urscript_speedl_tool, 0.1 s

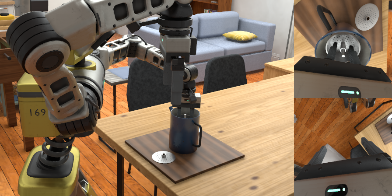R 60 265 737, 0 100 0, -8 0 100, 110. L 170 627 1341, 0 100 0, -100 0 7, 36. Base. Camera 1507, 1 36 93, 100 -2 0

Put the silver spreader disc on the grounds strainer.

speedl(in_tool([0.000, 0.000, 0.000, 0.00, 0.00, 0.00]), a=5) # right
rq_move(0) # right
speedl(in_tool([-0.002, 0.005, -0.124, 0.00, 0.00, -0.04]), a=5) # left
rq_move(158) # left
set_base([0.000, 0.000, 0.00])
